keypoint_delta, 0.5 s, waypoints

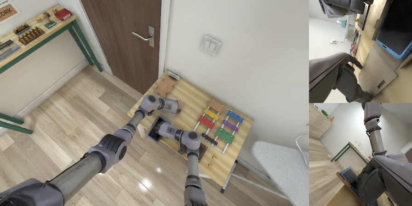R 20 829 198, -43 85 30, -82 -51 26, 0, tips 21 44 80, 21 50 125, 5 43 75, -11 40 66, -27 38 60. L 130 827 362, 38 75 54, -86 7 50, 47, tips 15 -4 125, 24 -89 126, 5 -45 63, -12 -42 56, -28 -39 51. Base. Head 18 65. Camera 846, 0 91 42, 100 0 0

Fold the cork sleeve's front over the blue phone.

R498506498502501500502502500t500500500i500502500m500500501r500500501l500500500 L477482470539453527513452539t502469496i498532495m500500500r500500500l500500500 B500499500 E500500
